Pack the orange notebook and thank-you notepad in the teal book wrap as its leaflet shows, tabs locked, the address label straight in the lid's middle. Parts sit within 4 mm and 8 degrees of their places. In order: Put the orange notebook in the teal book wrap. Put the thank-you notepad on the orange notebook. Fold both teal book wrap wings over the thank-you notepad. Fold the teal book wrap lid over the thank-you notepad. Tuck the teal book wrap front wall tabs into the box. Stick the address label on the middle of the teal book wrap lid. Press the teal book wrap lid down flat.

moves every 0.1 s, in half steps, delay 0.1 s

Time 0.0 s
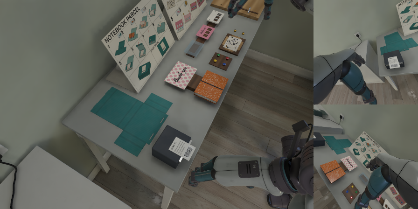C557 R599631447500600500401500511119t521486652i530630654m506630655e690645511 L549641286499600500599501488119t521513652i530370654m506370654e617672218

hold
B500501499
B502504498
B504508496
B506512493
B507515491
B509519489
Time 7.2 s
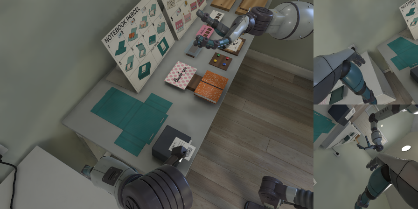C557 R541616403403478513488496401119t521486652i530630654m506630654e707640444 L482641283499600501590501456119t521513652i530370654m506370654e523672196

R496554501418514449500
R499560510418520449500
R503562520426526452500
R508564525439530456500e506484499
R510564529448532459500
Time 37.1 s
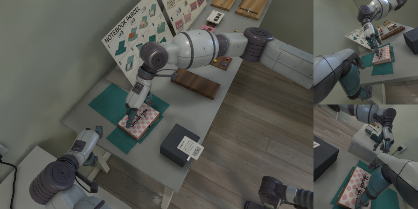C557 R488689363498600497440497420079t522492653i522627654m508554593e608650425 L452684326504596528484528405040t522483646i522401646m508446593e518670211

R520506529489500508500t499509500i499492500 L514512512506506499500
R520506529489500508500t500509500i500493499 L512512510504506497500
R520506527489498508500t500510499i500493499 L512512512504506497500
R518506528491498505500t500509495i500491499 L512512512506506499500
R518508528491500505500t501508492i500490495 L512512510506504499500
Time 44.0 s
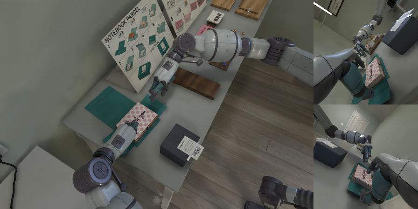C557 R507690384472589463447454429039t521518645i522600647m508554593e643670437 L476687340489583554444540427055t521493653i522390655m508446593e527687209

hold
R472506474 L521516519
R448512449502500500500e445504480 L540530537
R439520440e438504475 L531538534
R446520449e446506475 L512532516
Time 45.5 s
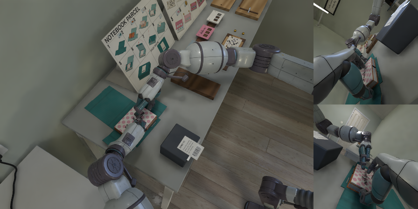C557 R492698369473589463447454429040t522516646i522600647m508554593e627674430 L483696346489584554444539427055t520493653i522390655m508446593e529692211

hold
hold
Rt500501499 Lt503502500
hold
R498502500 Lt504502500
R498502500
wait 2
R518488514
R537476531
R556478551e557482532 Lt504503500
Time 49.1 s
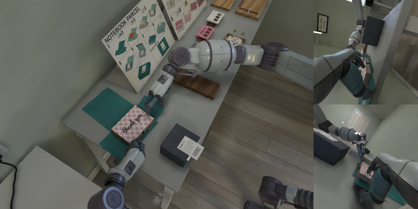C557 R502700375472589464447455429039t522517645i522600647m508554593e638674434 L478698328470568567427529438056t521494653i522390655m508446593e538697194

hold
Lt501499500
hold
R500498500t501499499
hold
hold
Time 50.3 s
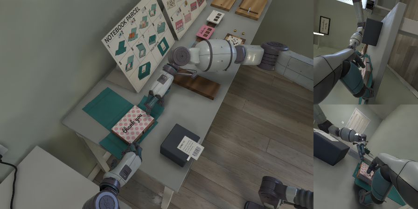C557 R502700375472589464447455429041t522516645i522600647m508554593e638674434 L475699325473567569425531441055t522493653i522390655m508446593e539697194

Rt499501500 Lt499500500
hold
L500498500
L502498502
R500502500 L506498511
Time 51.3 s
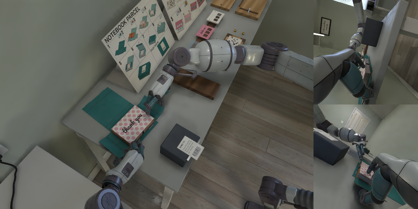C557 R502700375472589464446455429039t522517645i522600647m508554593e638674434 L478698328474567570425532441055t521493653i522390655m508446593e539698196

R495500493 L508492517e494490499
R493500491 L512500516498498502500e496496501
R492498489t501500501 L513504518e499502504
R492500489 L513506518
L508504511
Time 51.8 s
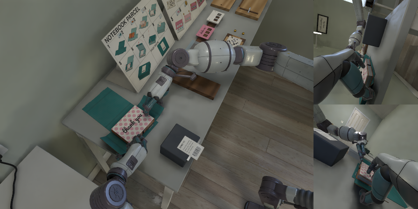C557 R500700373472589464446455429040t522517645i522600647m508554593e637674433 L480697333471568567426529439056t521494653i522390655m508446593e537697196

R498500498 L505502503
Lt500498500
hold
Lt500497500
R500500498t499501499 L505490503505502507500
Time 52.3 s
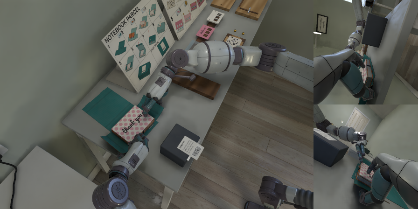C557 R500700372472589464446455429040t523516646i522600647m508554593e636674433 L481698334471568567426529439056t521495653i522390655m508446593e537697197

L511480505510502513500
L516472510510504515500
L518470514510504515500
Rt500501500 L521474523508504511500
R500500502 L524480529505504507500t500497501
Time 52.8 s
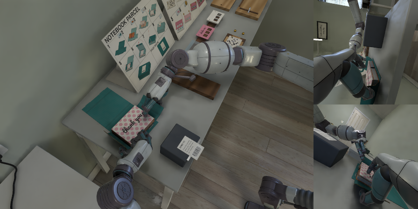C557 R500700372472589464446455429040t522517645i522600647m508554593e636675433 L484692336466560573422525443056t522494653i522390655m508446593e539699196

L525486533
L525494531
L522504529
L520510525
L515516518t500499500
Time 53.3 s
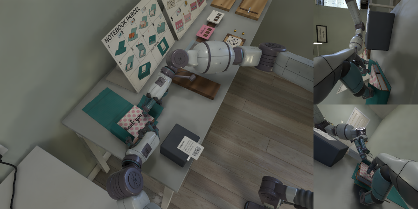C557 R500700372472589464446455429040t522517645i522600647m508554593e636675433 L490689344465557574420524445054t522492654i522390655m508446593e538701201

R498498498 L510520511t500499499
R495498495 L505518507t500499499e504504499
R493496491 L503516504
R493488491 Lt504497500
R493476491 L499510504t506497501
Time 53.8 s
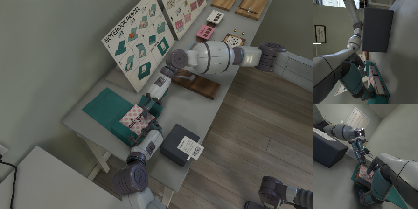C557 R499699371472589464446455429040t522517645i522600647m508554593e635674432 L493692347464557574420523444056t517494652i522390655m508446593e539702201

R488468484e484480502 Lt507497501
R483468478 Lt508497501
R480474475 Lt509497501
R478480473
R474488473 Lt510497501
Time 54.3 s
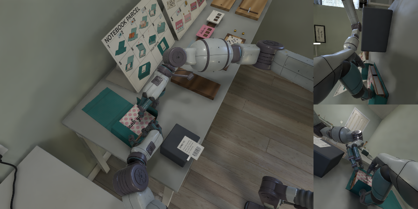C557 R496692366472589464446455429040t522517645i522600647m508554593e630671432 L493693347464557574420523444055t518494653i522390655m508446593e539702201

R470494474 L500508502500500498500
R470502476 L501510508494492501500t510496501
R471510482t500501500 L500512514490482503500
R474516490 L500514516487478508500t511496501
R477516497e484500490 L500516516485476508500
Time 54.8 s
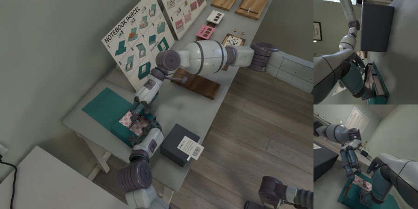C557 R488691360472589464446455429039t522517645i522600647m508554593e622671428 L492693348458558569424518438056t519494653i522390655m508446593e538700201

R482512499 L500516516485476508500
R488508498t500499500 L500518514487478506500t511497500
R493504497 L499516510492484503500t512497500
R495502497 L501512506496490501500
L500510502498494498500
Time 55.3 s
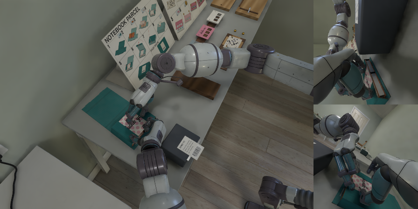C557 R484693359472589464446455429039t522517645i522600647m508554593e619671426 L491695351440561552436503423055t519493653i522390655m508446593e536698203

hold
Lt512498501i500501500
hold
R497496505500502498500 L500512500
R487480522499508496500 Lt512498500
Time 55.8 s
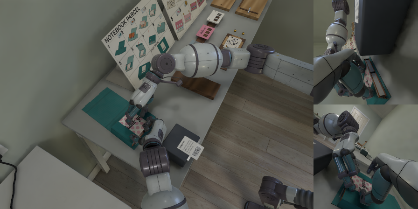C557 R484693359472589464446455429040t522517645i522600647m508554593e619671426 L491695351438561550438501422054t521492654i521390655m508446593e535698204

R477464538501514494500 L500512500
R481472539505522489500 Lt504498500i500503500
R490490528506528485500 Lt502494500i501507500m500500497
R497502521506530485500e513456522 Lt501495500i501506500m501501496
R499506518506530485500e511456521 Lt502496500i501503500m501500496
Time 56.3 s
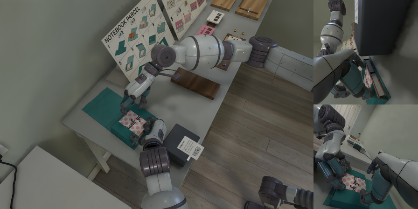C557 R481688367475593472430463440040t522517645i522600647m508554593e618663429 L491695351438561550438501422053t519492653i520393654m508445591e535698204

R501508518506532485500e508458517 Lt502498500i501501500m500500496
R499508518506532485500e506462513 Lt503499500i501500500
R500508516506530485500e503464510 Lt503500500m500500499
R500510516506530485500e497468505 Li501499501m500500501
R498508516506530485500e494470503 Lm500500502
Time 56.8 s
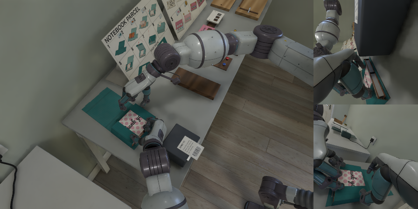C557 R481690372483597483411477461040t522517645i522600647m508554593e620652433 L491696351439561550438502421052t518492653i520393654m509446587e536699204

R499510518506532485500 Li501499500m500500503
R499510518506532485500 Lt503501501
R498510516506530485500 Lm500500502
R498510516506530485500
R498510516506532483500
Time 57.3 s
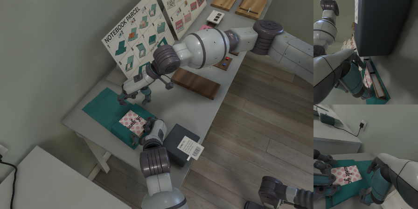C557 R482693377493599491401492488040t522517645i522600647m508554593e617646432 L491696351439561550438502421052t518492653i520393654m509446590e536699204

R499510518508532483500 Li501499500m500500501
R499510518508530485500e476478487 Lt504501500
R498514516506530485500e471482484
R498518514506530485500e471486482
R498528512504524487500
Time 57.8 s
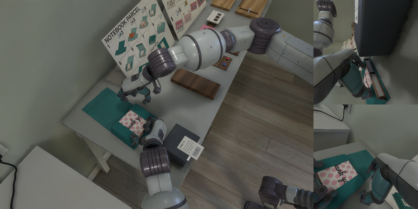C557 R482696382505600496402506518040t522517645i522600647m508554593e611642429 L491696351438561550438502421052t518492653i520393654m509446591e536698204

R497534507503514492500
R498538502503508495500
R500534498502506500500
R499522496500508500500
R497508496500510500500
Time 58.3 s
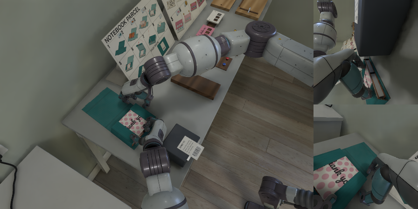C557 R482703383510599497405510530039t522517645i522599646m508554593e608644426 L491696351438561550438502421053t518492653i520392654m509446591e536698204

R497508496500510500500
R499508496500512498500
R499506496500512498500
R497508496500510498500
R500508498500506498500
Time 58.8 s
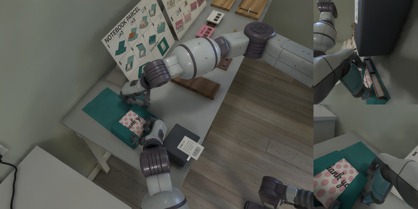C557 R482704382509600496409510539039t520517645i522599646m508554593e606645425 L491696351438561550438502421052t518492653i520393654m509446591e536698204

R500506498
Rt503500500
hold
Rt504499500
R498508498500504498500
R497508496500508498500t505499500e491494495
R497510494500510498500
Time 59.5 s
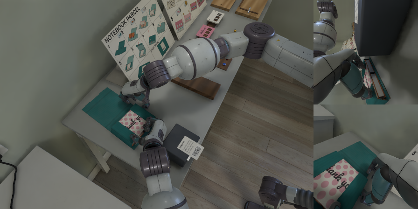C557 R482704382509600496410510542039t520517645i522599646m508554593e606645425 L491696351439561550438502421052t518492653i520393654m509446591e536698204

R497510494500510498500i499502500
R497510494500512498500t507500501
R497510494500512498500
R497510492t508500501
Rt509500501i499502501
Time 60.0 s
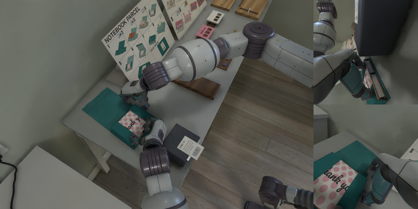C557 R482704382508600495413510549039t519517645i522599646m508554593e605644424 L491696351439561550438502421054t518494653i520394654m509446591e536698204

Rt510500500
Rt511499500
hold
Rt512499500
R497512492500506498500
R495512491500510498500t512499500
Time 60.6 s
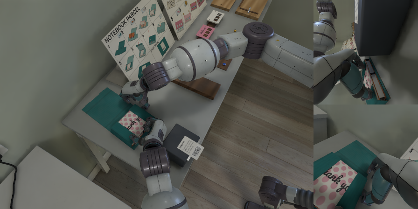C557 R482704382508600495413510549039t519517645i522599646m508554593e604644424 L491696351439561550438502421054t518494653i520394654m509446591e536698204

Rt512499500 L498510500
R497510494500502498500t512499500
R500508500500488498500
R499498504500476498500i499502501
R491468509499480496500t508499499
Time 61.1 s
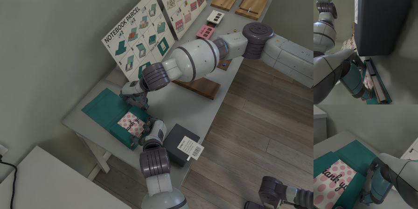C557 R482703382508600495413510548039t524517645i522599646m508554593e605644424 L491696351438561550438502421055t518494653i520393654m509446591e536699204

R476438514497492496500t500502496i500499497e483464492 L496512501
R446452516497504496500t494505495i501496496e460468471
R419490516497514496500t493506499i501494499m500500499e438488448
R405514516500518498500t495501498i500499498m500500501e426500434
R403516514500518500500t498500500i500499500m500500501e425500426
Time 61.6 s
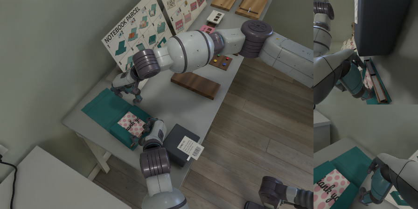C557 R471695385512599494411513543035t525521641i523597644m508554592e597639419 L491696351438561550438502421054t517494653i520392654m509446591e536699204

R407518511502516502500t500504499i501495499m500500498e430502421
R406522509503516504500t500500498i500500498m501500500e431504413
R406528509505516505500t500501500i500500499m501500500e430506403
R412526508505514505500t500504499i500497499m500500498
R444518504505508505500t500499499i500501498m499500501
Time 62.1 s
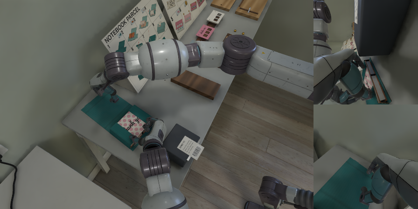C557 R446699388511599492419513556032t523522640i523595642m509554592e577640396 L491696351438561550438502421054t517494653i520392654m509446591e536699204

Rt500499499i500500499m499500500
Rt500496499i500503498m500500502
hold
Ri500501499
hold
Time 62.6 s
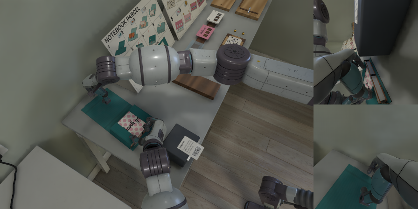C557 R439701389508599494420510559033t523521638i523595640m508554593e572640387 L491696351438561550438502421055t517494653i520392654m509446591e536699204

R496504501
R496506501
hold
hold
hold
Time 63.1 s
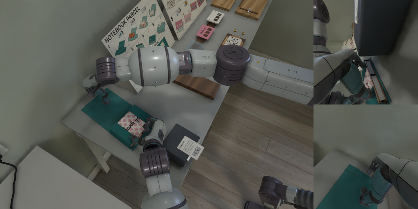C557 R439702389508599494420510559034t523521638i523595640m509554593e571640386 L491696351438561550438502421055t517494653i520392654m509446591e536699204

R497508505
R491524509
R490532512500502500500
R493522507
R498508500500500500500
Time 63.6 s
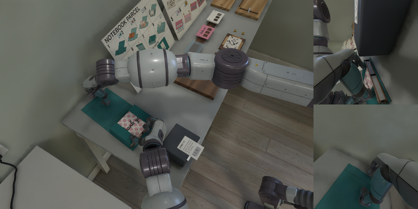C557 R438706391508599494421510560034t523521638i523595639m509554593e570642384 L491696351438561550438502421055t517494653i520392654m509446591e536699204

R504504497498500498500
R505504495497500496500
R505504495
R505504493497500496500i500500501
R507504495i500500501
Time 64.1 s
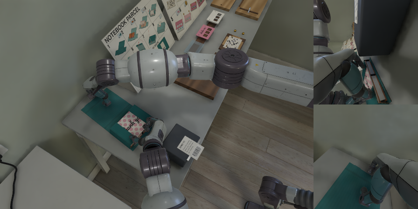C557 R439706390509599493421512560034t523521638i523596639m509554593e570643384 L491696351438561550438502421055t517494653i520392654m509446591e536699204

R507506495
Ri500497500
Ri500495500
Ri500494500
Ri500493499
R502506500497500496500i501492499
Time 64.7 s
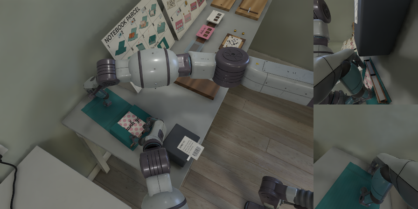C557 R440705389510599492421512560036t523521638i523600641m509554593e571642386 L491696351438561550438502421055t517494653i520392654m509446591e536699204

R502498500497500494500i501491499
R502492498497500494500i501490499
R500486498
R499482496i501489498
R501480496i501489498
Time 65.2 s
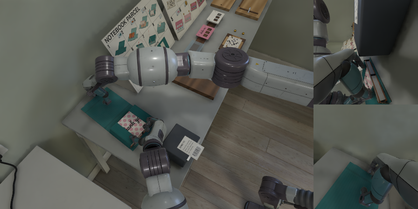C557 R440703389512599491421515559036t523521638i523599641m509554593e570641384 L491696351439561550438502421055t517494653i520392654m509446591e536699204

R503476495i501488497
R505470493
R507468491i501488497
R508466489i501488497
R512464488
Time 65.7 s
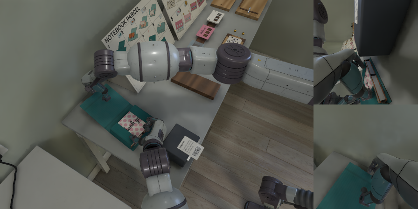C557 R441695388512599491421515560035t523521638i523597640m509554593e571638386 L491696351439561550438502421055t517494653i520392654m509446591e536699204

R514462486i501488498e511476521
R520460481
R525458476i501489498
R527464476
R523474479
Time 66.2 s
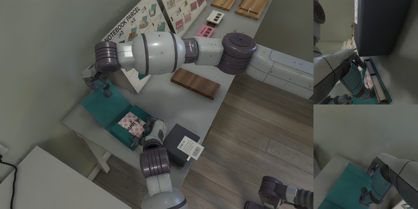C557 R445682385511599492421514560033t523521638i524593639m509554593e574632392 L491696351438561550438502421055t517494653i520392654m509446591e536699204

R507490489497500494500i501492499
R475510506493500491500i500494500
R452532517492498489500i500497501
R453560523497498496500i499501501
R463574523505500503500i499507501
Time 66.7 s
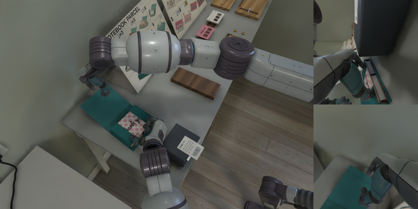C557 R441683385516598488422520559030t523520638i525587639m509554593e570631385 L491696351438561550438502421055t517494653i520391654m509446591e536699204

R481552521i499508501
R491518507
hold
hold
R496534503500500500500
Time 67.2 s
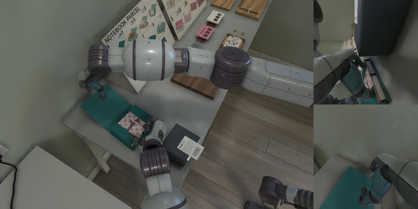C557 R438691388514598490422518559034t523520638i523595640m509554593e567635378 L491696351438561550438502421055t517493653i520391654m509446591e536699204

R495562505497500496500
R496558503493500491500
R501526496490500487500
R512504488490500487500
R516492486494500489500e495486479
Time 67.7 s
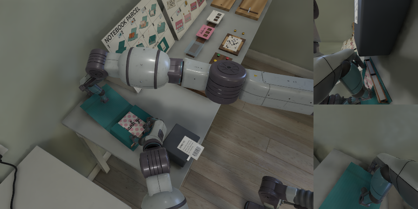C557 R439701388521596484423527558034t523520638i523595640m509554593e561636363 L491696351439561550438502421055t517494653i520391654m509446591e536699204

R515480494e511496551
R513470494
R515450492498500500500
R527434480498494498500 L498512500
R536418473498488500500
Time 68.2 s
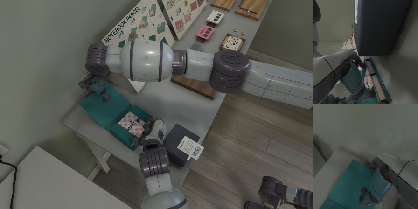C557 R443692384525595482424530557034t523520638i523595640m509554593e565634373 L491696351439561550438502421055t517494653i520392654m509446591e536698204

R542426470498488500500
R546442469498490498500
R544448467497490496500e529478548
R544452467497490496500e524476541
R542462468497490496500
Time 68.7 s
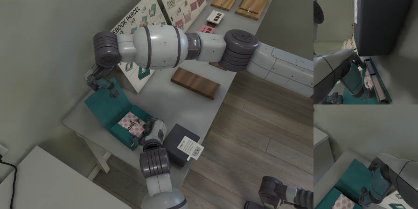C557 R455675376526595485418530549034t523520638i523596640m509554593e575629393 L491696351438561550438502421055t517493653i520391654m509446591e536699204

R542472468495488495500
R542476468495488493500
R542480468497488492500
R542486468497488492500i500499499
R542492468495488491500e510494515
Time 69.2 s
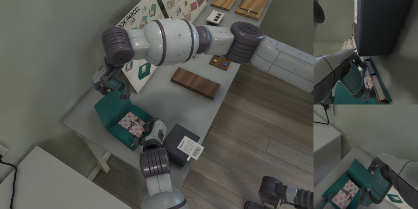C557 R466668368530594486415533541034t523520638i523596640m509554593e580627401 L491696351438561550438502421055t517493653i520391654m509446591e536699204

R542496468494488489500
R547500463494488487500
R562512451493482483500i500499500
R571526445493480479500
R564542451493482477500e498522500
